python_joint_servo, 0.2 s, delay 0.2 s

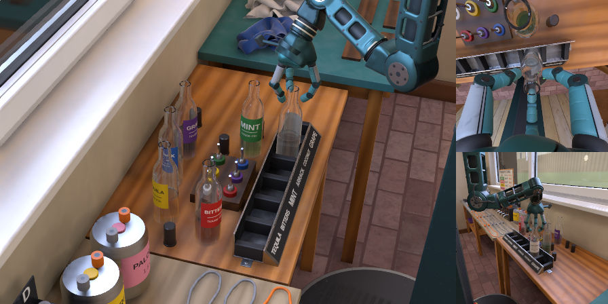R joints 21 -9 120 41 -102 108, 335 -21 206, 0 0 -100, -45 -89 0, 42, tips 0 -30 153, 25 15 152, -26 15 152. Torso joints 802. Base. Camera -208 1405 1174, 36 -71 -60, -88 -46 3
arm.servo_j([0.361, -0.158, 2.102, 0.713, -1.785, 1.892])
arm.gripper.move(0.042)
arm.move_thumb(0.000, -0.030, 0.153)
arm.move_index(0.025, 0.015, 0.152)
arm.move_middle(-0.026, 0.015, 0.152)
torso.move(0.802)
base.move(0.000, 0.000, 0.000)

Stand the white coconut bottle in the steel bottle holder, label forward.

arm.servo_j([0.363, -0.153, 2.096, 0.718, -1.794, 1.888])
arm.gripper.move(0.037)
arm.move_thumb(0.000, -0.026, 0.153)
arm.move_index(0.023, 0.013, 0.152)
arm.move_middle(-0.023, 0.013, 0.152)
